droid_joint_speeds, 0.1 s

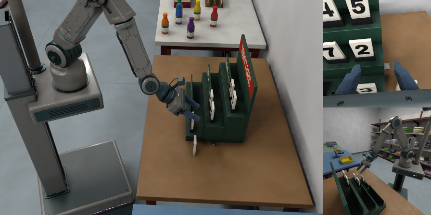R joints 47 32 -6 123 134 35 25, 482 -398 153, 74 -32 -59, -40 -92 0, 59. Torso joints 532. Base. Camera 38 -1204 1017, 26 69 -68, 94 -35 0

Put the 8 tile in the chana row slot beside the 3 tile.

[0.27, 0.35, -0.12, -0.14, -0.24, 0.31, -0.05, 0.46, 0.000, 0.000, 0.000, 0.00]
